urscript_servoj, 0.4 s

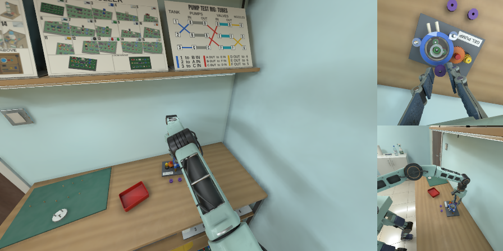R joints -24 69 -21 43 21 71 147, 687 195 883, 0 0 -100, -66 75 0, 31. Torso joints 375. Base. Camera 10 130 1535, 85 -5 -52, -6 -100 0
servoj([-0.4187, 1.2031, -0.3685, 0.7541, 0.3668, 1.2319, 2.5737])
rq_move(197)
set_torso([0.375])
set_base([0.000, 0.000, 0.0000])

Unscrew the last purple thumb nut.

servoj([-0.4185, 1.2031, -0.3683, 0.7539, 0.3669, 1.2320, 2.5751])
rq_move(255)
